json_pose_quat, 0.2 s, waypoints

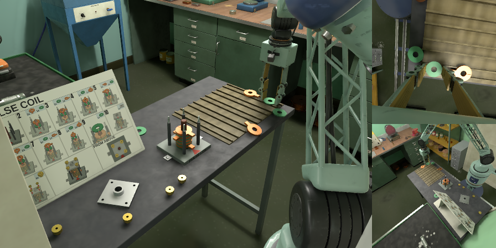R 378 -710 34, 0 0 -100, 98 -20 0, 56. Base. Camera 57 509 693, 44 -71 -55, -85 -53 0
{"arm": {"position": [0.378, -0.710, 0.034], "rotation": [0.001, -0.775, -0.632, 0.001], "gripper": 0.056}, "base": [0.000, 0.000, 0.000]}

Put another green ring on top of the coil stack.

{"arm": {"position": [0.379, -0.710, 0.035], "rotation": [0.000, -0.775, -0.632, 0.001], "gripper": 0.046}}
